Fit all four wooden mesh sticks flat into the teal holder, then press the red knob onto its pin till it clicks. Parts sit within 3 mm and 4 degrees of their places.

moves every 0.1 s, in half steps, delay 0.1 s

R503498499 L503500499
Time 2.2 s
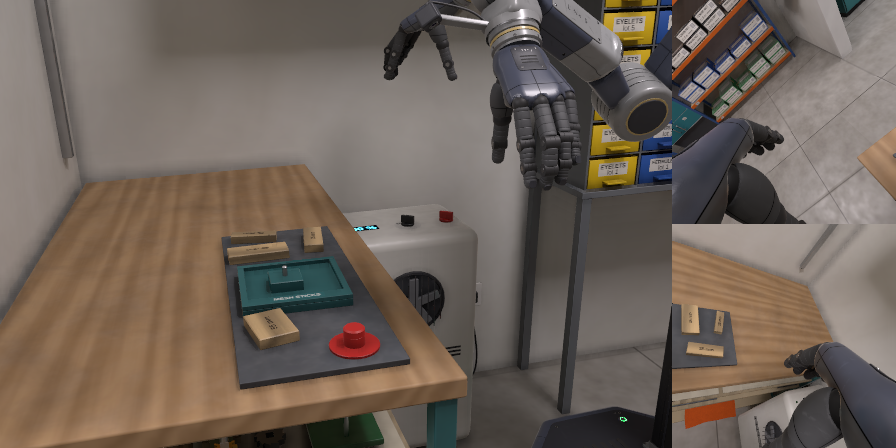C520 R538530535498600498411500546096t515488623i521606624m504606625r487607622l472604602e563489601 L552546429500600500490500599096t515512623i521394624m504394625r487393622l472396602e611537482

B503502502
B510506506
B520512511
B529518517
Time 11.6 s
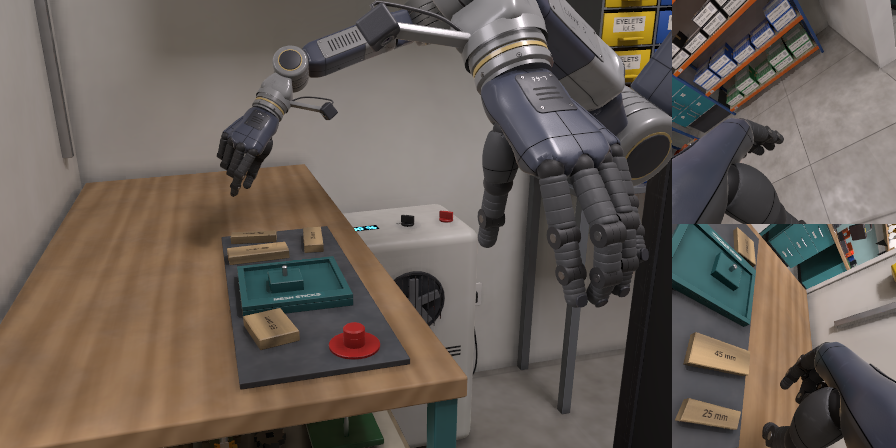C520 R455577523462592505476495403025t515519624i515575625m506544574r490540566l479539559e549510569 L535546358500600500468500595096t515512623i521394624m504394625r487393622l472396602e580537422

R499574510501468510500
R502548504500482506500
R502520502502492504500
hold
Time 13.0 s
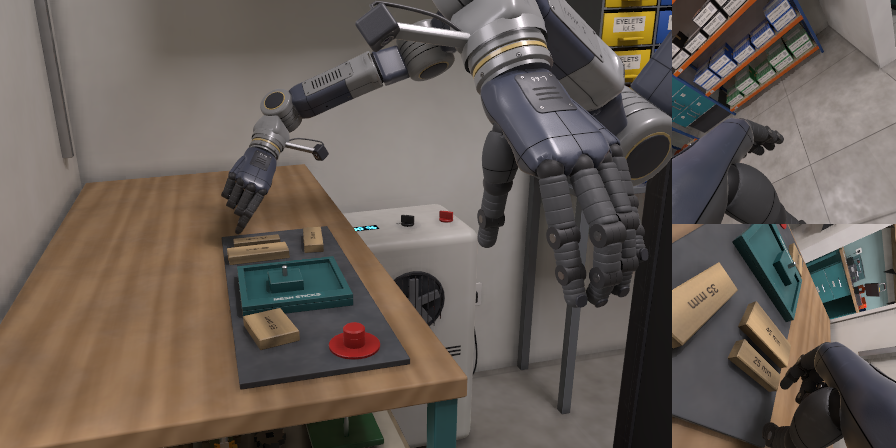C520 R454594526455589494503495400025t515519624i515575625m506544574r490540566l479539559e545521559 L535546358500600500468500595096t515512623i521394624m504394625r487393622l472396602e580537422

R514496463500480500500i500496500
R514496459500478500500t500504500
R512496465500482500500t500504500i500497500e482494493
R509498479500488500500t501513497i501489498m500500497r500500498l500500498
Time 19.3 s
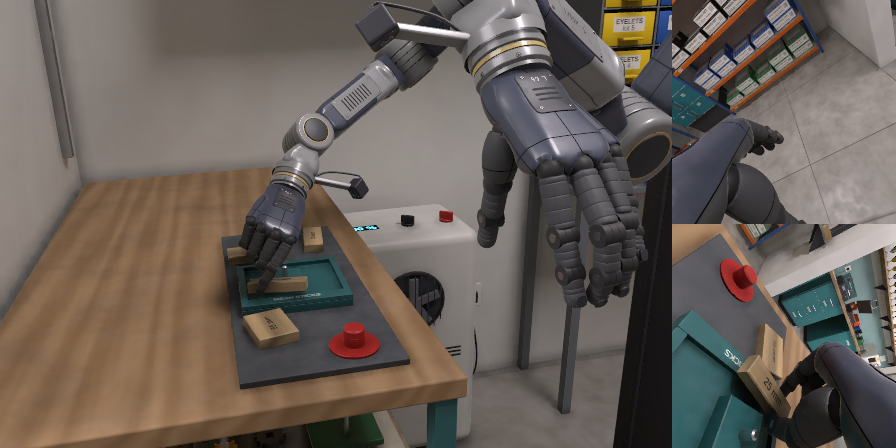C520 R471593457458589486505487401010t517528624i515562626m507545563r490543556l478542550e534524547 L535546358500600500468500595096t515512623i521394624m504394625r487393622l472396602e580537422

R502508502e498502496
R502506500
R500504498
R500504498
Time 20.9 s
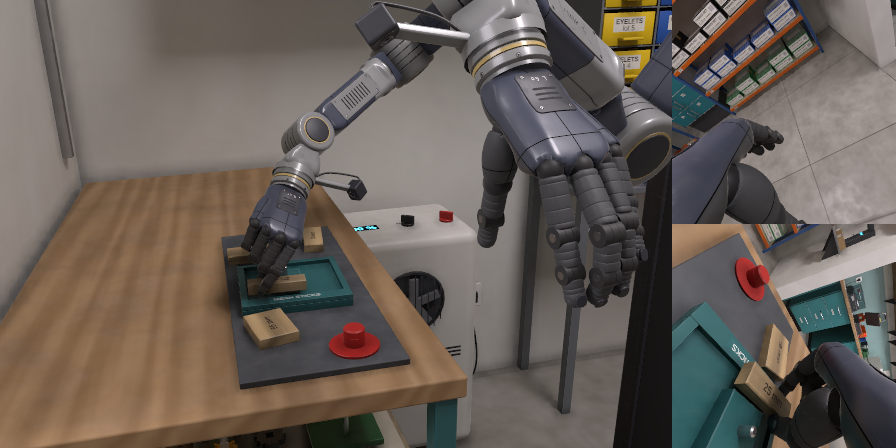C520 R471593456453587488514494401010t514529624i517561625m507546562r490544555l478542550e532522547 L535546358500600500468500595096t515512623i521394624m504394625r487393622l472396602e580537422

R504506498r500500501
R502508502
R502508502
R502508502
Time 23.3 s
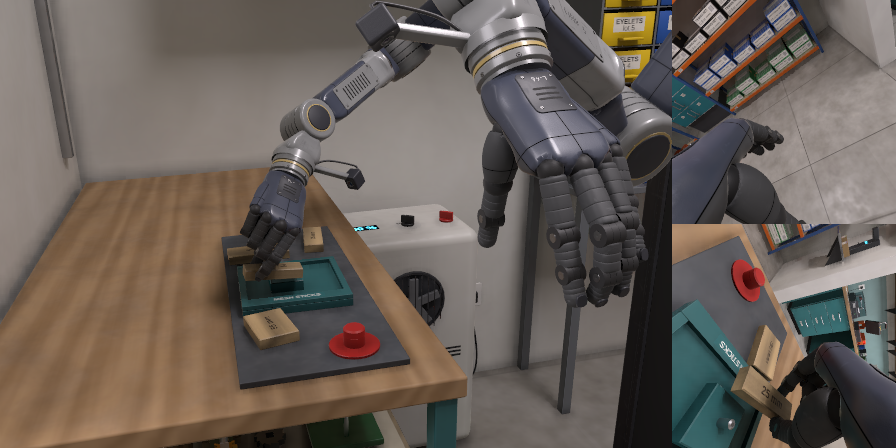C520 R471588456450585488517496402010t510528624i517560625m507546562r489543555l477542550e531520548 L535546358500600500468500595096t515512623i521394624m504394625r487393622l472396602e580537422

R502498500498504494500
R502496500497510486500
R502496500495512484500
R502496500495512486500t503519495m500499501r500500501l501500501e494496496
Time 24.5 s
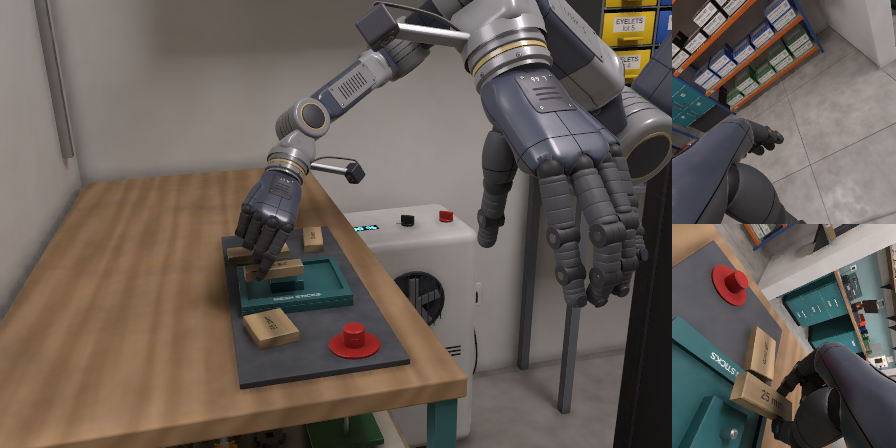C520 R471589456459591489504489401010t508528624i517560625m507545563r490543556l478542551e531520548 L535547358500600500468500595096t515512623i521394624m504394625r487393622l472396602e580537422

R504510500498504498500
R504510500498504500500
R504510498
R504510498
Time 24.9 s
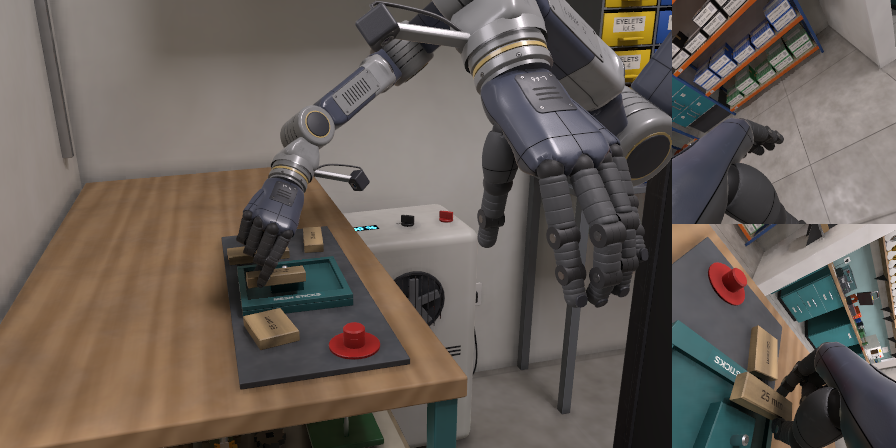C520 R471591456460591488500487401010t508528624i517560625m507545563r490543556l478542551e532522548 L535546358500600500468500595096t515512623i521394624m504394625r487393622l472396602e580537422

R502508500
R502508500
R502508502
R502508504
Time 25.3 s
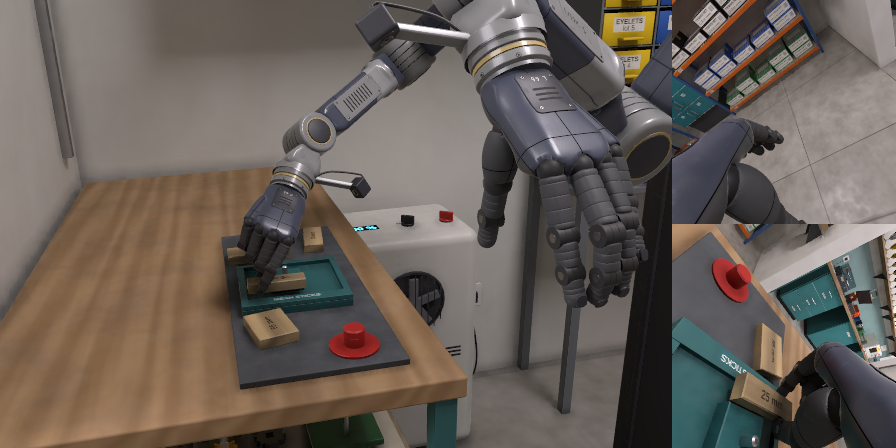C520 R471594456460591488499487401010t508528624i517560625m507545563r490543556l478542551e533523547 L535546358500600500468500595096t515512623i521394624m504394625r487393622l472396602e580537422

R502508502
R502506500
R500506498500500500500
Rt505524493i502479491
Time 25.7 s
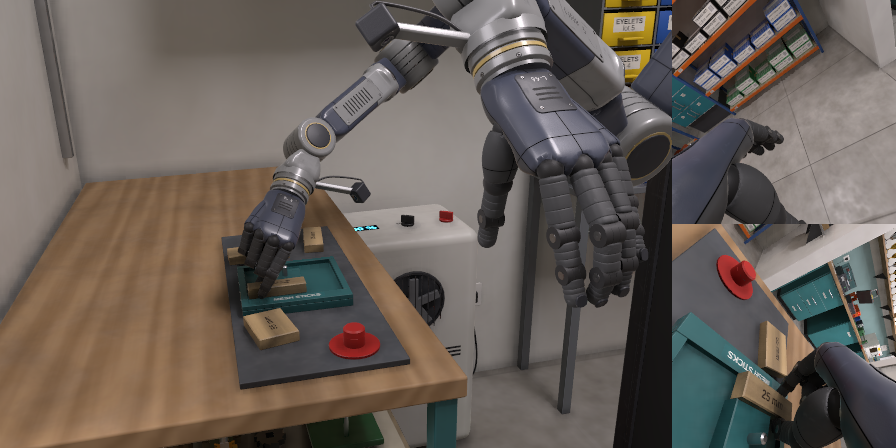C520 R471595457460591488499487401010t508527624i517560625m507545563r490543556l478542551e534525546 L535546358500600500468500595096t515512623i521394624m504394625r487393622l472396602e580537422

R500506500t506528490i503475489
Rt507532488i506471486
Rt508536485i506468483
Rt509539483i506465480
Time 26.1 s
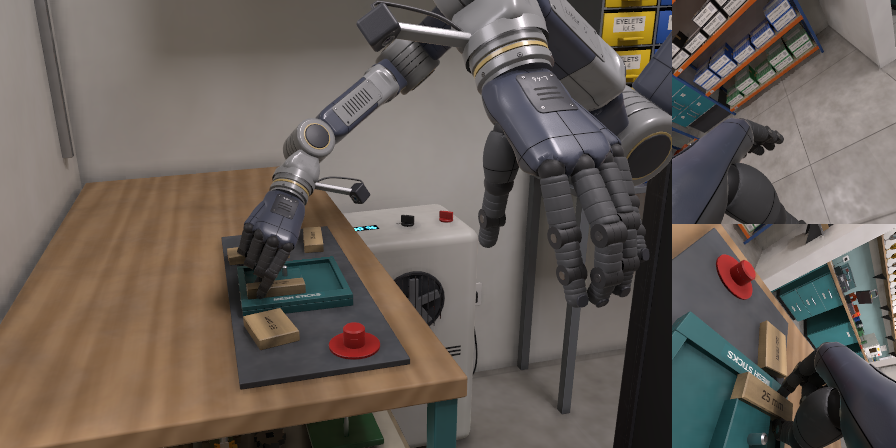C520 R471595457460591488499486401009t508528624i516559625m507545563r490543556l478542551e534525546 L535546358500600500468500595096t515512623i521394624m504394625r487393622l472396602e580537422

Rt504521494i503481492
R502508500t500499500i499500500
R502510500t500498500i500501500
Rt500498500i500503500
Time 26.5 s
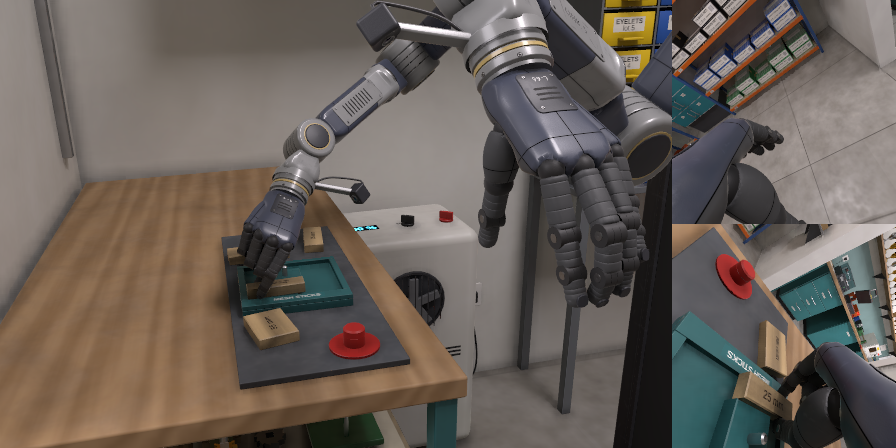C520 R471596457460591488499486401010t507527624i516559625m507545563r490543556l478542551e534525546 L535546358500600500468500595096t515512623i521394624m504394625r487393622l472396602e580537422

Rt500497500i500504501
Rt503494500i500511501m500500502r500499502l500499501
Rt506495500i499513501m500497504r500498506l501498505
Rt506498500i499516501m500499507r500499504l500499503
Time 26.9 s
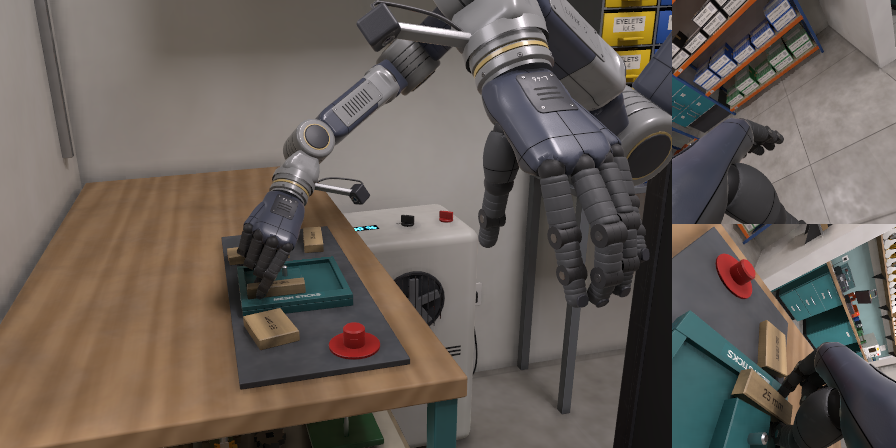C520 R471596457460591488499486401015t507522624i516561624m507545563r490543556l478542551e534526546 L535546358500600500468500595096t515512623i521394624m504394625r487393622l472396602e580537422

Rt504501500i499514501r501497504l501498505
R504492500t502496500i500518500m500500506r500499504l501499504e490486505
R506464506502502500500t503493501i500516500m499500505r500499504e485468519
R507448518502510502500t503492501i500505500e490458533
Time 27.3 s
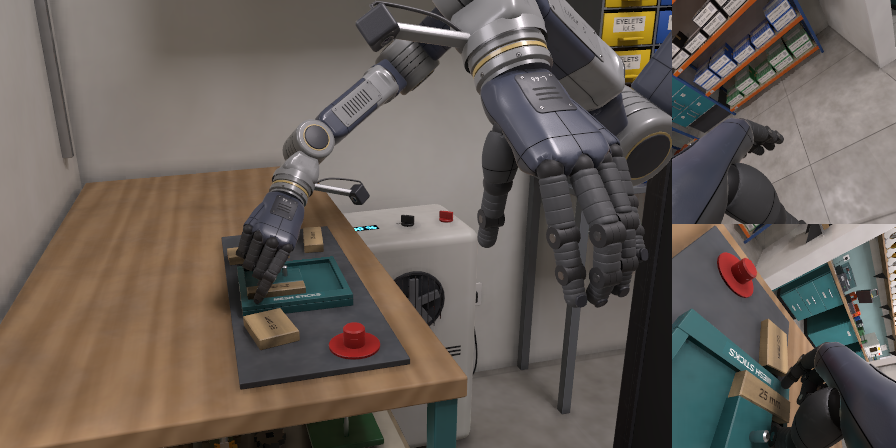C520 R471596457460591488499487401026t513520624i515579625m507543570r490540562l478539557e534525546 L535547358500600500468500595096t515512623i521394624m504394625r487393622l472396602e580537422

R512460533502520504500t501496500i500496500r500500502l500500501e508470538
R516474541500528504500t500499500i500493501l500500501e548514531
R518480545502532504500t500501500e585558517
R519486559504540506500i500498500
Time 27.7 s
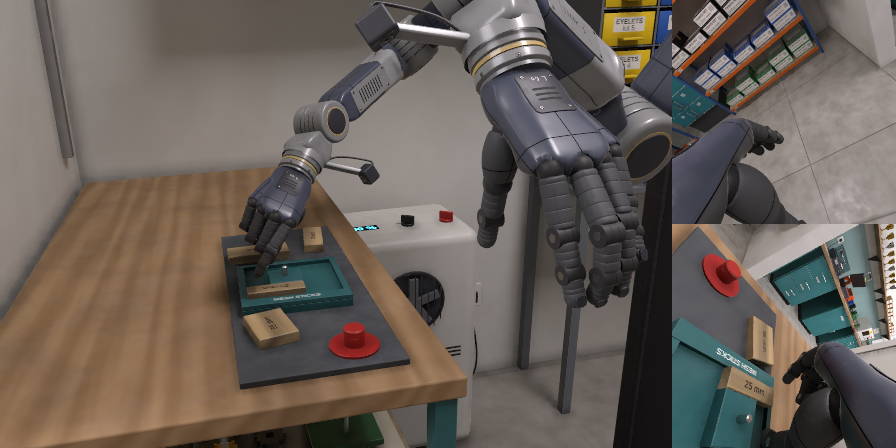C520 R473588463457590495486487402035t515513624i515582625m506543574r490540566l479539559e538521554 L535546358500600500468500595096t515512623i521394624m504394625r487393622l472396602e580537422

R520494575506550508500
R521496583508554508500
R521498583510554507500e608552462
R519498583510554505500e569522482
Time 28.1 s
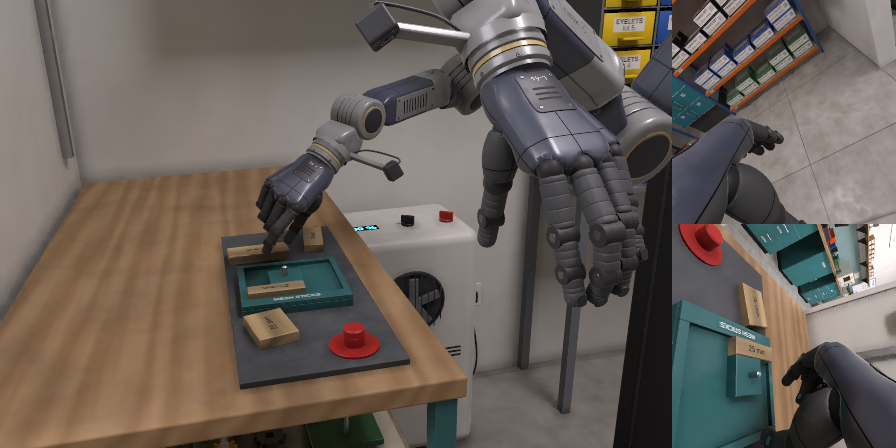C520 R477586480454588513454489412033t515514625i515580625m506543574r490540566l479539559e566539550 L535546358500600500468500595096t515512623i521394624m504394625r487393622l472396602e580537422

R519500583510554503500e529494514
R521502583512554503500e502478532
R519502585512554503500e492478528
R519502585510554501500e491486517
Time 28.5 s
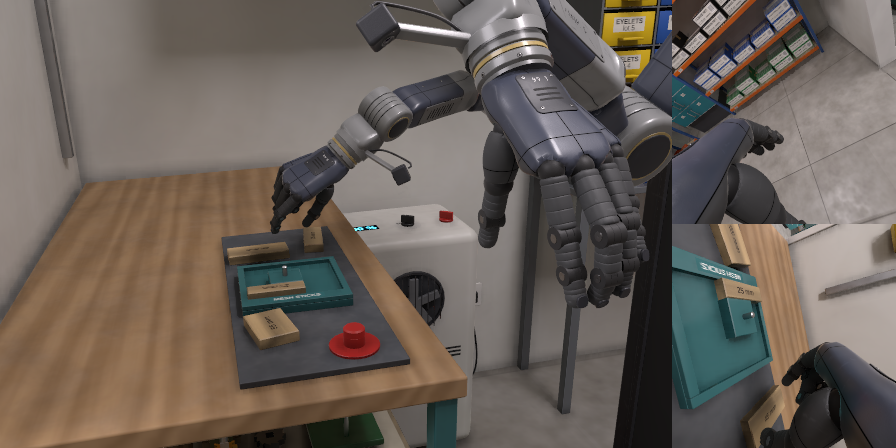C520 R481585499461585537423492437033t515514625i515580625m506543574r490540566l479539559e575539552 L535546358500600500468500595096t515512623i521394624m504394625r487393622l472396602e580537422

R521504585512554499500e483488515
R521514583512554499500e469486514
R516524577512550499500e459484512
R511534557510540497500e460490502
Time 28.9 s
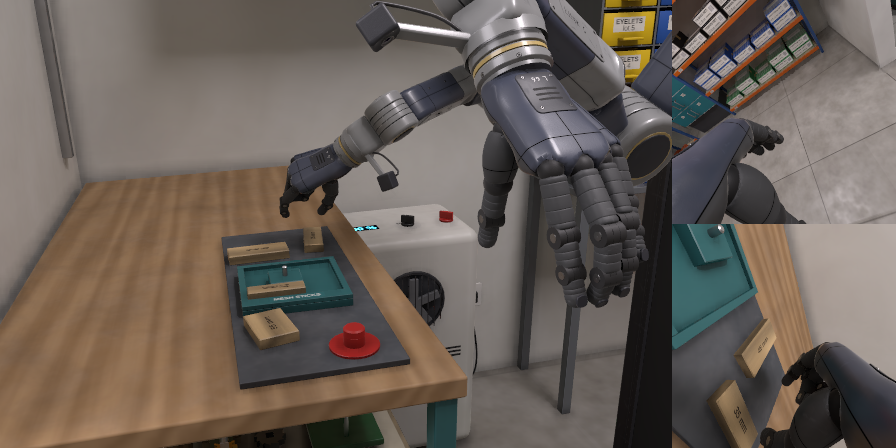C520 R485586518480581555404494473033t515514625i515580625m506543574r490540566l479539559e572535556 L535546358500600500468500595096t515512623i521394624m504394625r487393622l472396602e580537422

R508538534508526498500e466498496
R505526514504512498500e480500495
Re492500498
R504498500
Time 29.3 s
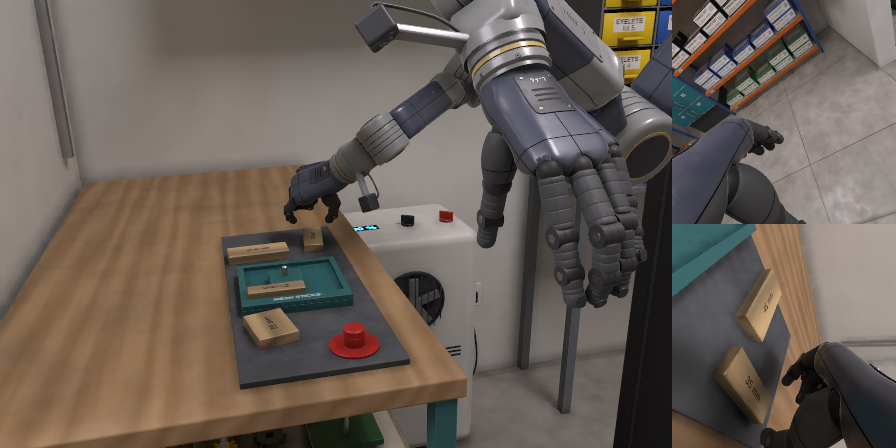C520 R487593527493579562400496493033t515514625i515580625m506543574r490540566l479539559e566534556 L535547358501600500468500595096t515512623i521394624m504394625r487393622l472396602e580537422

hold
R502500500t500503500i500496500
R502512502t500504500i500495500e484494503
R502522502500502500500t500504500e474488505
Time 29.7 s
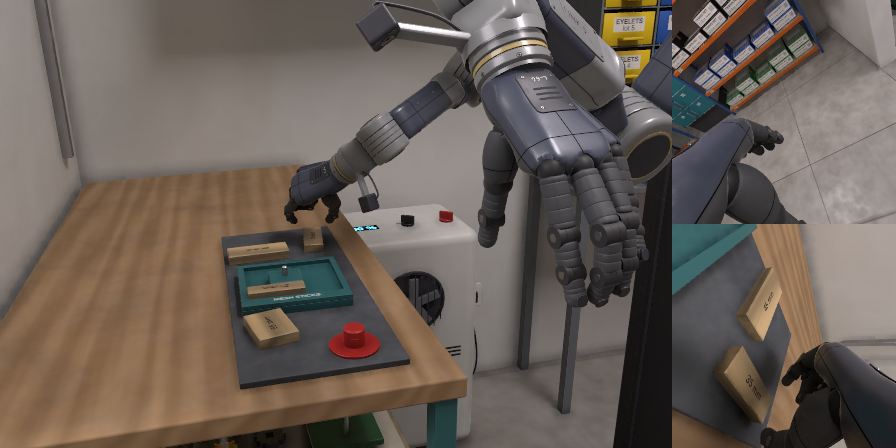C520 R487593527493578562400497493032t515514625i515579625m506543574r490540566l479539559e566534556 L535546358500600500468500595096t515512623i521394624m504394625r487393622l472396602e580537422

R502524502t500504500i500496500e480494501
R502522500t500504500i500496500
R502514498t500504500i500496500
R504506498t500504500i500496500
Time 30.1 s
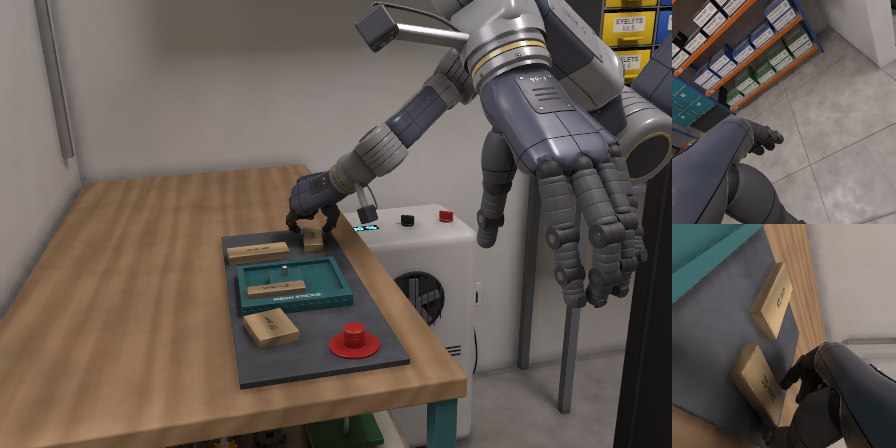C520 R487599527494578562400497494025t515519625i515574625m506543574r490540566l479539559e562533557 L535547358500600500468500595096t515512623i521394624m504394625r487393622l472396602e580537422

Rt500505500i500496500
Rt500505500i500496500
Rt500505500i500496500
Rt500507499i500493499
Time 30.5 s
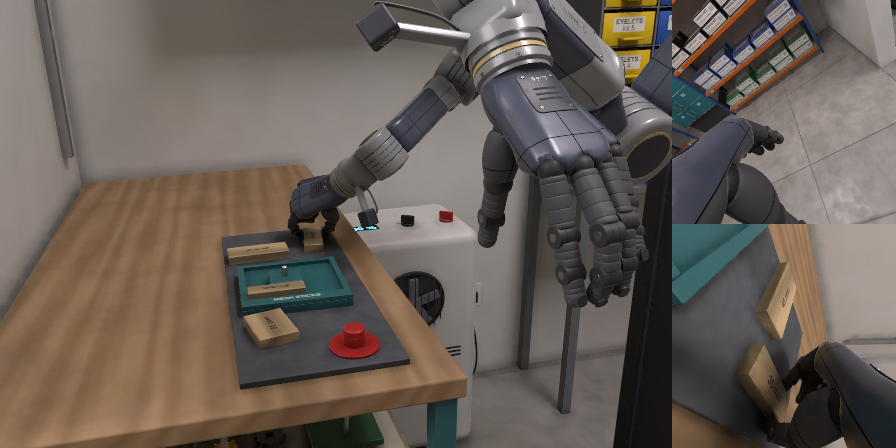C520 R487600527494579562400497494018t515524625i515571625m506543574r490540566l479539559e562533556 L535546358500600500468500595096t515512623i521394624m504394625r487393622l472396602e580537422

Rt502522493i503478493m500500498r500500498l500500498
Rt504536485i506465485m501500497r500500497l501500497
R502494500t505540482i507461482m501500497
R502468500t505540482i507461482m500500497r500500497l501501497
R500440492500498500500m500500497r500500497
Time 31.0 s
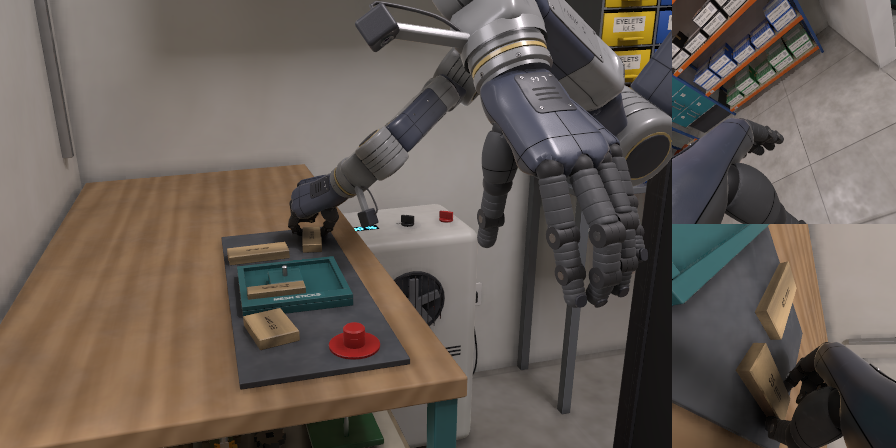C520 R487599527494579562400497494014t515527624i514569625m507543571r490540563l479539557e562533556 L535546358500600500468500595096t515512623i521394624m504394625r487393622l472396602e580537422

R488432463500496500500t504539482i508460481m500500497l500500498
R472440429500494500500m500500497r500500497l500500498
R463462404500494500500
R458484394502494502500m500500497r500501497l500501498e430524428
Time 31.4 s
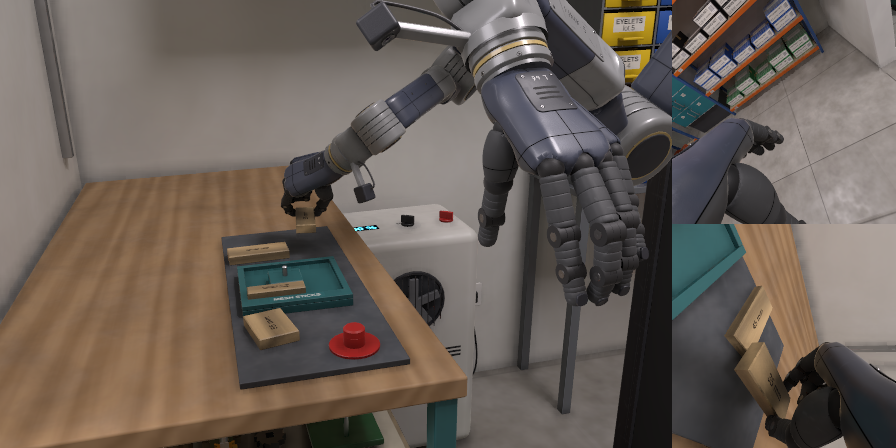C520 R483587519492579561400497491014t516527624i515569625m507543567r490540560l479540554e558533554 L535546358500600500468500595096t515512623i521394624m504394625r487393622l472396602e580537422

R458496392502492502500e426514422
R458498394500492502500e428506420
R458500394500492500500m500501498r500501498l500501498e429498418
R461504400500494502500e434490419
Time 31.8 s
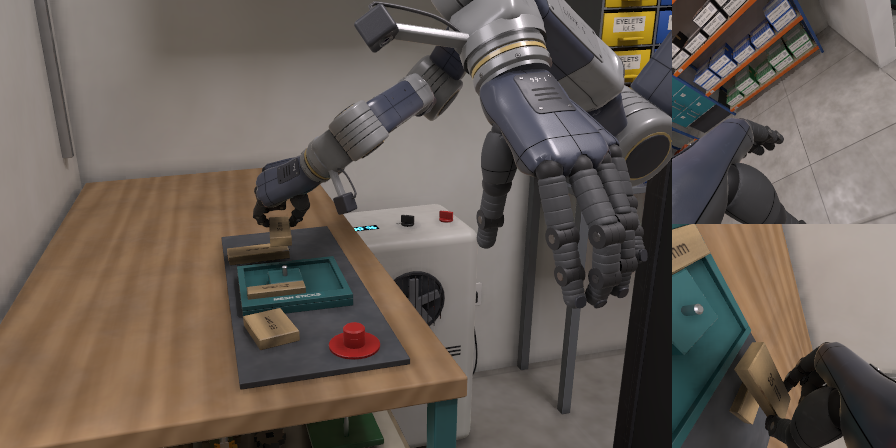C520 R473585496489578561401497487014t516527624i514569625m507543565r490541558l478541552e542537538 L535547358500600500468500595096t515512623i521394624m504394625r487393622l472396602e580537422

R470510422498494502500
R479514447m500501499r499502499
R491508474
R500502492
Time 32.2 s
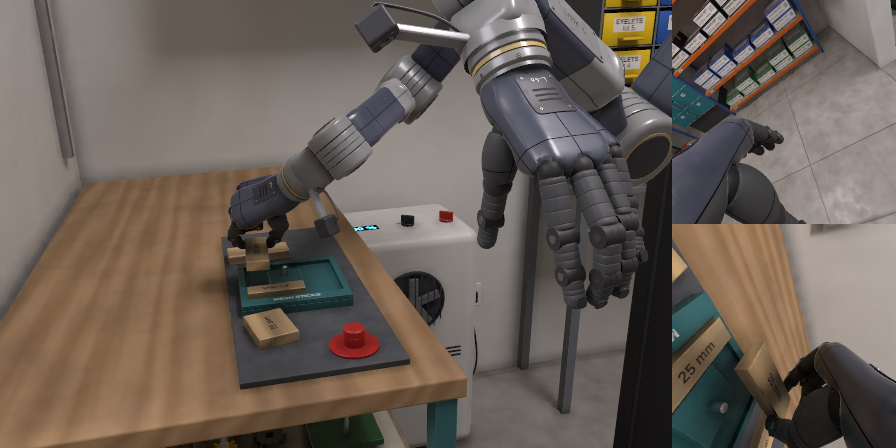C520 R466587479487578561401497483015t516527624i514569625m507544563r490542556l478542551e532535523 L535547357500600500468500595096t515512623i521394624m504394625r487393622l472396602e580537422

hold
hold
hold
hold
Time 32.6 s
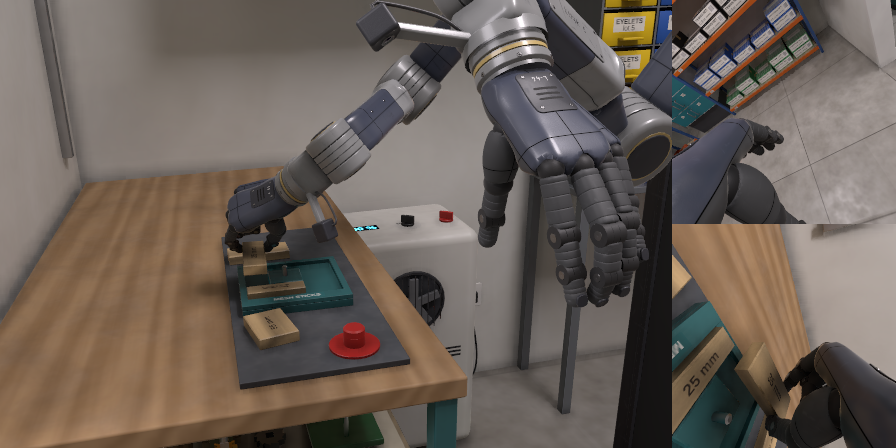C520 R466588478487578561402497483015t516527624i514569625m507545562r489543556l478542551e531535522 L535547358500600500468500595096t515512623i521394624m504394625r487393622l472396602e580537422

R502500500500498500500
R500504504498496498500
R500508506t503539482
R500508504498498498500
R500508502498498498500
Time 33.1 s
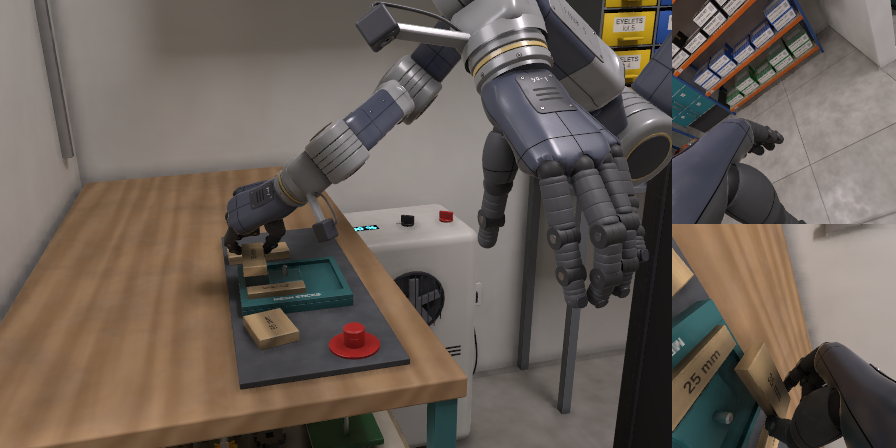C520 R465589479486579560402497481015t515527624i514569625m507545562r489543556l478542551e532535524 L535547358500600500468500595096t515512623i521394624m504394625r487393622l472396602e580537422

R500510502498498498500
R502510502
R502508502
R502508502
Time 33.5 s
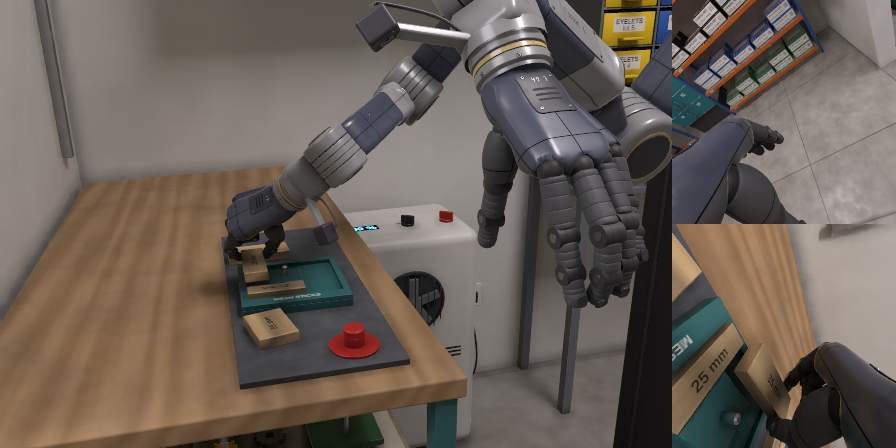C520 R465592479487580558402499480015t515527624i514569625m507545562r489543556l478542551e533536524 L535547358500600500468500595096t515512623i521394624m504394625r487393622l472396602e580537422

R502510500
R506508498
R508508496
R506508496
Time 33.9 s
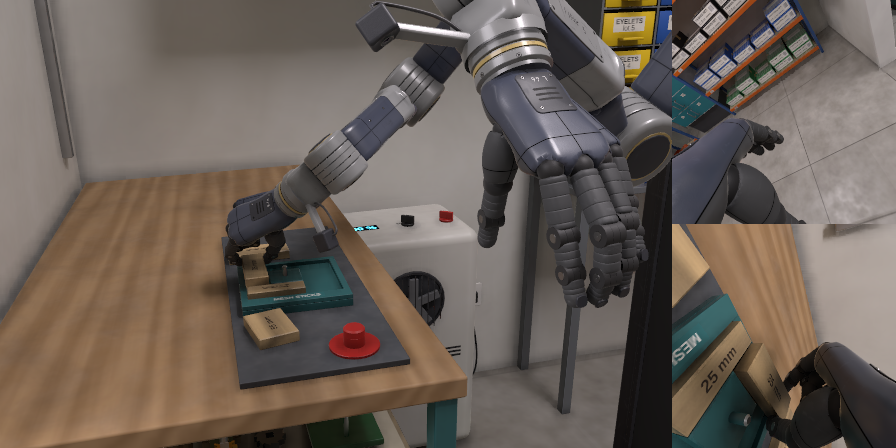C520 R465594479487580559402499480015t515527624i514569625m507545562r489543556l478542551e533536524 L535547358500600500468500595096t515512623i521394624m504394625r487393622l472396602e580537422

R502508498
R502504500
R502502502
hold
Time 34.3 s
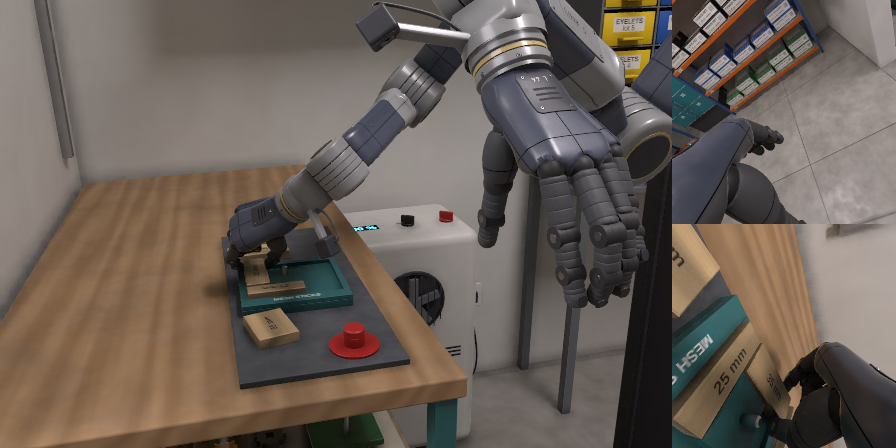C520 R466596479487580559402498480015t515527624i514569625m507545562r489543556l478542551e534537523 L535547358500600500468500595096t515512623i521394624m504394625r487393622l472396602e580537422

hold
R502500502
R502494502
R502490502
R500486502498500500500
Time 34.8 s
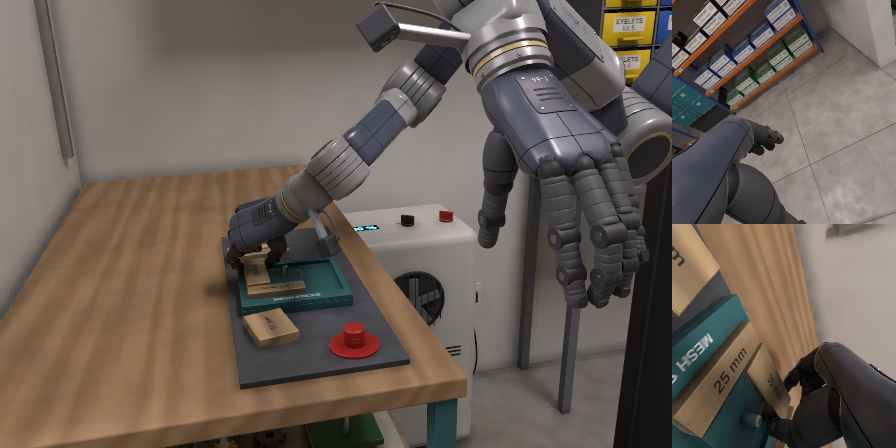C520 R466595479487580558402498480015t515527624i514569625m507545562r489543556l478542551e534537523 L535547357500600500468500595096t515512623i521394624m504394625r487393622l472396602e580537422

R500486502
R500486502498502502500
hold
R500500500
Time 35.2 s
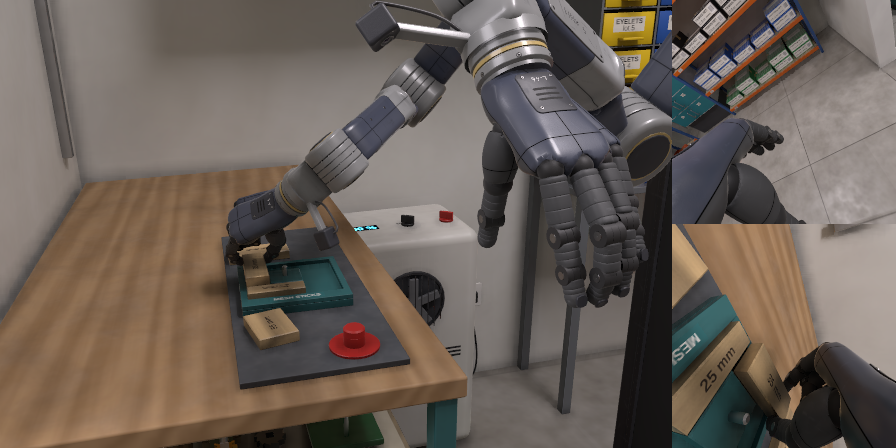C520 R465593479487581558402498480015t515527624i514569625m507545562r489543556l478542551e534537524 L535546358500600500468500595096t515512623i521394624m504394625r487393622l472396602e580537422

R502506498
R506508496
R508508496
R506508500
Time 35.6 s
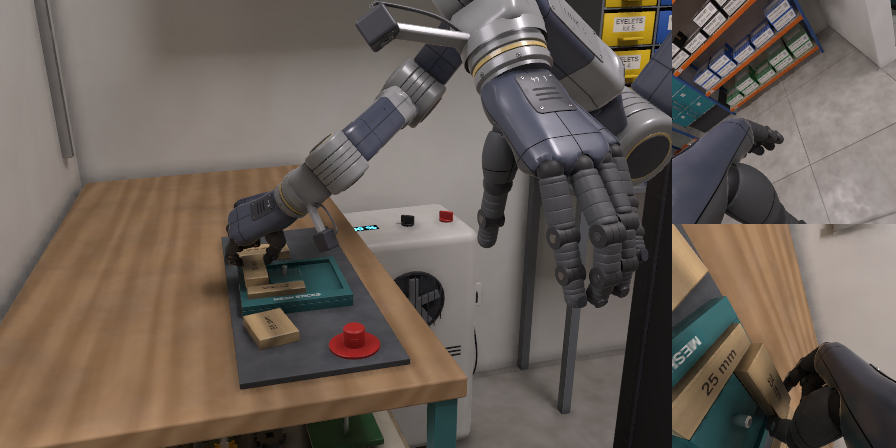C520 R465594479487581557402497481015t515527624i514569625m507545562r489543556l478542551e534537523 L535547358500600500468500595096t515512623i521394624m504394625r487393622l472396602e580537422

R502508500
Re492494496
R502500500
hold
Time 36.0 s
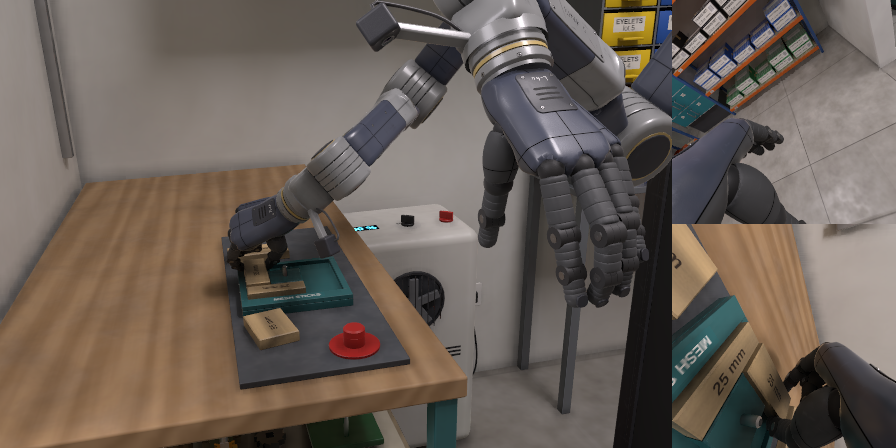C520 R466596478486581558402497481015t515527624i514569625m507545562r489543556l478542551e534537523 L535546358500600500468500595096t515512623i521394624m504394625r487393622l472396602e580537422

hold
R502504502t502532488i506467487
Rt500513497i502487497
R502506502t500499500i500501500
Rt500498500i500502500
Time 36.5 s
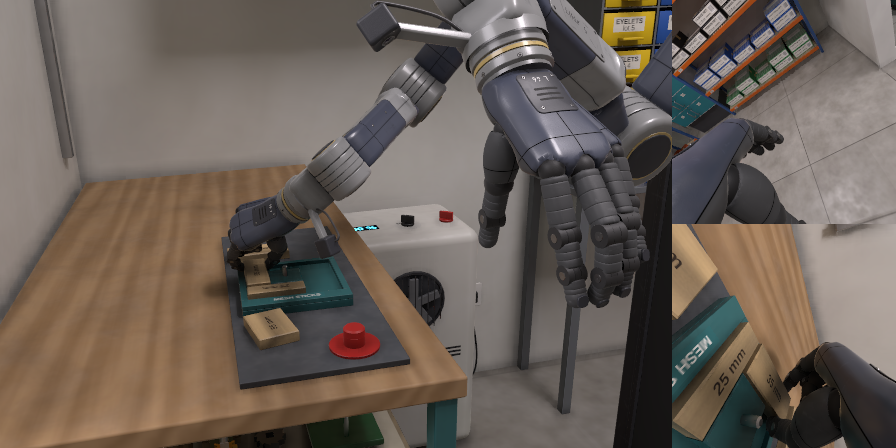C520 R466596478486581557402497481016t514526624i514569625m507545562r489543556l478542551e534536523 L535546358500600500468500595096t515512623i521394624m504394625r487393622l472396602e580537422

Rt500498499i500504500
Rt500498499i500505500
Rt500491500i500511501m500499505r500499502l500499501
R502492502t501489500i501514501m500499506r500498506l501498506
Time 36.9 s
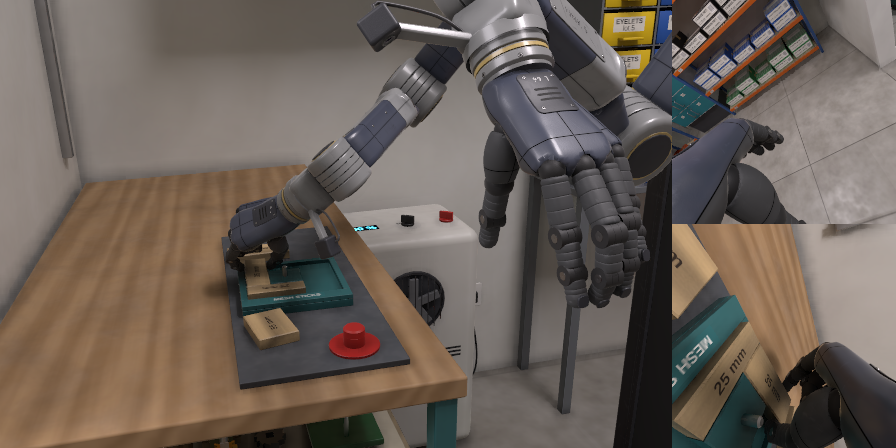C520 R466596479486581558402497481020t515523624i514570624m507545562r489543556l478542551e534537523 L535547358500600500468500595096t515512623i521394624m504394625r487393622l472396602e580537422

R502466506500498498500t500487500i501522500m500500506r500498504l500499504
R501448514500486500500t500492500i501510500m500500506r501497504l500499503
R505456524500466500500i500501500m500500505r501498504l501498503e520490567
R508472530502450500500m500499505l501498503e531484586
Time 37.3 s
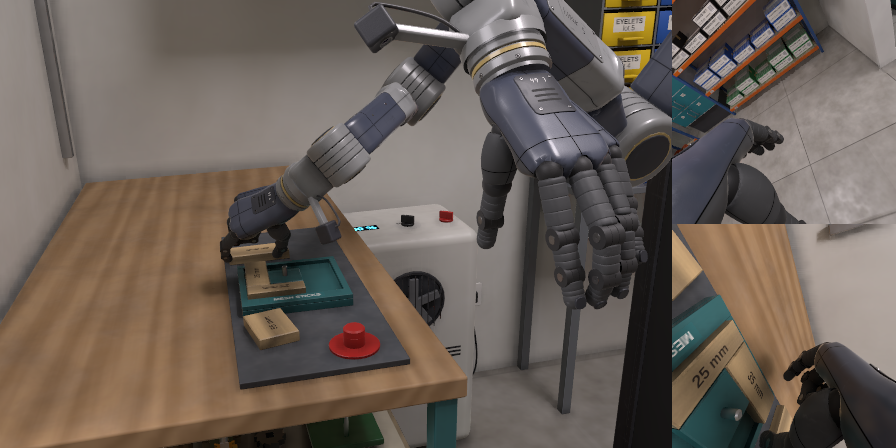C520 R465590480484581557403497476042t515510624i515590625m507544569r490541561l478540555e535536527 L535547357500600500468500595096t515512623i521394624m504394625r487393622l472396602e580537422

R508482534502446500500i500496500r500500502e533474592
R506488536502446500500r500500502l500500501e531462592
R506494538500444500500l500501501e525446591
R506496538500444500500r500501501e519432585
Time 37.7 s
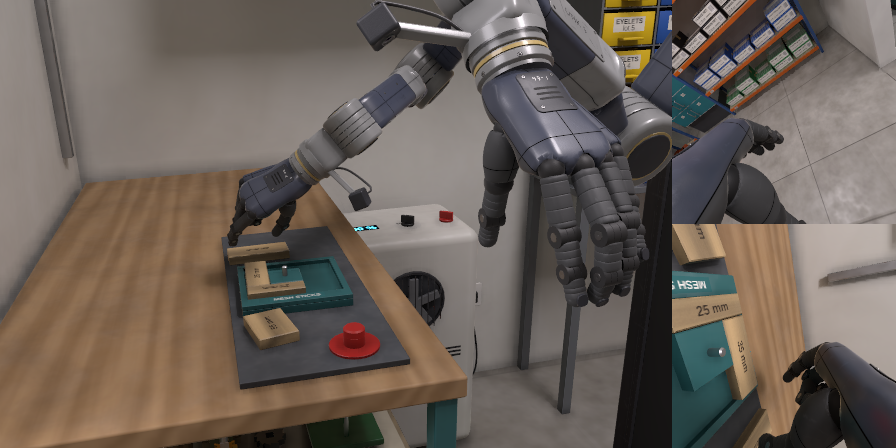C520 R466585487463580547419498441041t515508624i515585625m507543574r491539564l479538558e542531547 L535546358500600500468500595096t515512623i521394624m504394625r487393622l472396602e580537422

R506498540500446500500r499501501l500501501e508422576
R504500540500446500500e497412564
R504500540500444500500e487406551
R502502540500444502500e478406535
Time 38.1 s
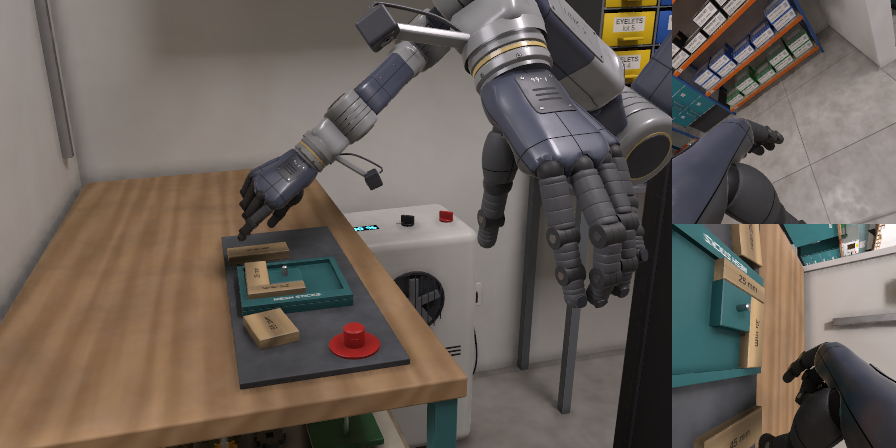C520 R466586494446579529451498413041t515508624i515585625m507543574r490540566l478539559e545515564 L535547358500600500468500595096t515512623i521394624m504394625r487393622l472396602e580537422

R500506540500446502500
R500510538500446500500
R500514534500444500500
R500520528500448500500
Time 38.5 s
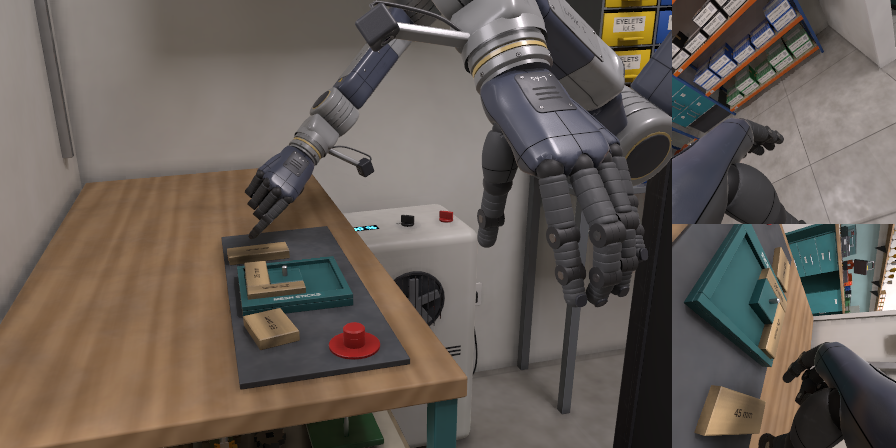C520 R466587502438579505490498401041t515508624i515585625m507543574r490540566l478539559e541498569 L535546358500600500468500595096t515512623i521394624m504394625r487393622l472396602e580537422

R501528518500460500500
R503526510500472500500
R502514502
R502502500e490498493
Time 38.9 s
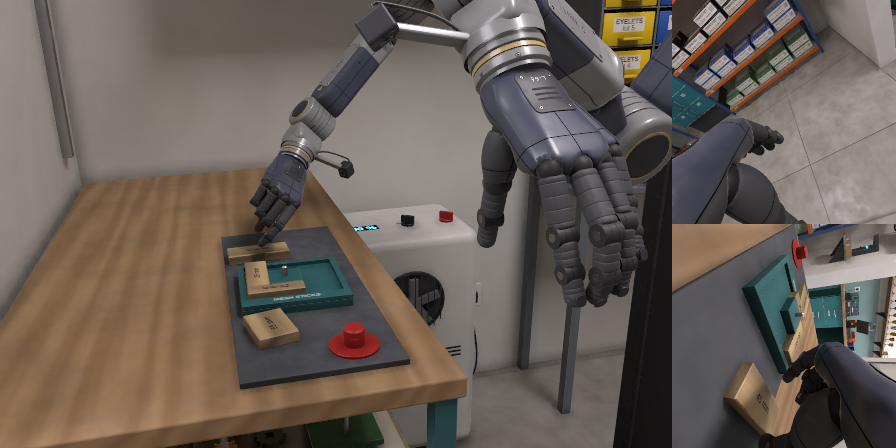C520 R466593506440578485521498402041t515508624i515585625m507543574r490540566l478539559e536497566 L535546358500600500468500595096t515512623i521394624m504394625r487393622l472396602e580537422

hold
R502496500500500500500
hold
hold
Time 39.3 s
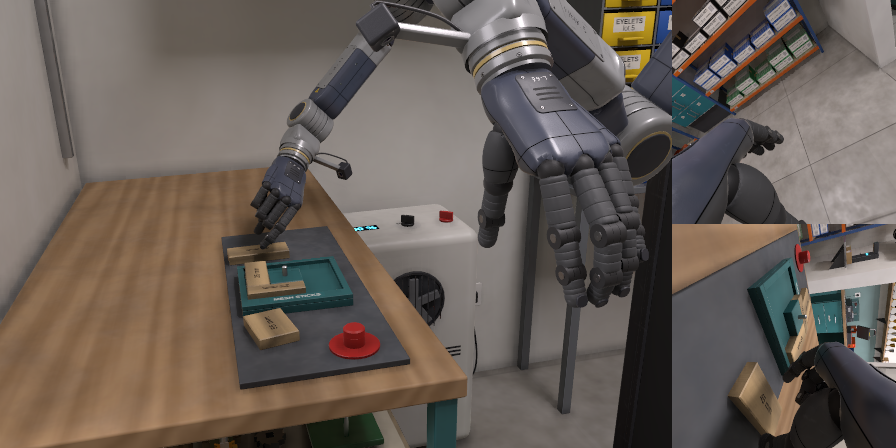C520 R466593506440579485522498403041t515508624i515585625m507543574r490540566l478539559e535497566 L535546358500600500468500595096t515512623i521394624m504394625r487393622l472396602e580537422

R502512498t500505500i500494500
R504524498
R504526498
R502520500t500504500i500495500
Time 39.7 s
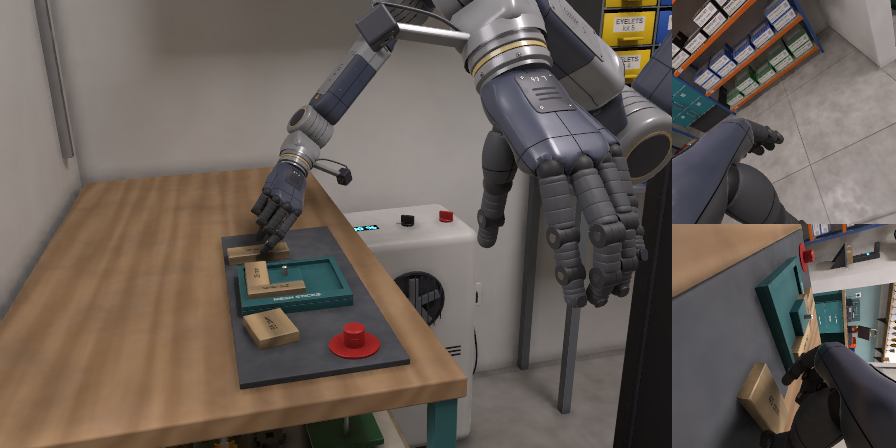C520 R466597506440579484522498403034t515512624i515580625m507543574r490540566l478539559e535499565 L535547358500600500468500595096t515512623i521394624m504394625r487393622l472396602e580537422

R504512498i500495500
R502504498t500503500i500495500
R502500500500500500500t501504500i500495500
Ri500495500
